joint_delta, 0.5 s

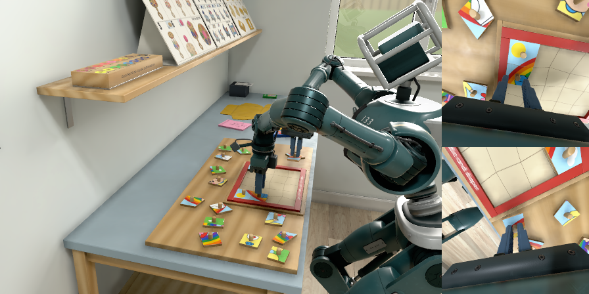R joints 123 52 -120 133 -77 74 -2, 325 -186 852, 0 0 -100, 97 -23 0, 11. L joints 124 28 -126 112 -67 63 65, 409 114 845, 1 -1 -100, -7 -100 0, 30. Torso joints 257. Base. Camera 262 1169 1409, 24 -90 -38, -96 -26 2

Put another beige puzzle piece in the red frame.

R491309534355579465805489 L534690505626440576481500
